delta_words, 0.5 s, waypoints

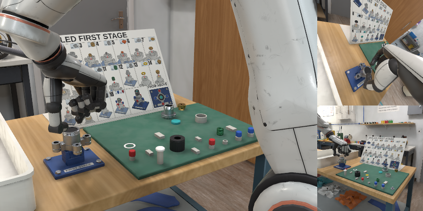R -201 309 748, -1 100 0, 39 0 92, 20, tips 24 37 155, 24 96 157, 9 62 105, -14 59 91, -31 56 83. Base. Camera 406, 0 32 95, 100 0 0

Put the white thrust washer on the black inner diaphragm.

R right 7 up 17 near 4 tipaway 0 close 1t500500500i500500500m500500501r500499502l501499502 B500500500
